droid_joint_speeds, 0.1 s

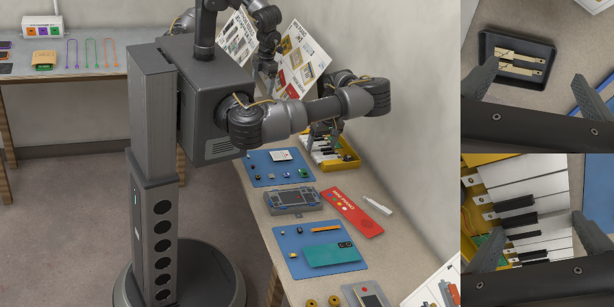R joints 100 13 -111 98 -64 6 95, 513 -71 42, 2 10 -99, -99 16 0, 85. L joints 119 38 -118 126 -69 13 0, 437 264 130, 0 0 -100, 10 -99 0, 94. Torso joints 684. Base. Camera -508 -1200 1071, 40 70 -60, 90 -44 8

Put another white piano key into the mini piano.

[-0.03, 0.00, -0.02, 0.02, 0.02, -0.09, 0.01, 0.25, 0.00, 0.00, 0.00, 0.00, 0.00, 0.00, 0.00, 0.14, 0.000, 0.000, 0.000, 0.00]
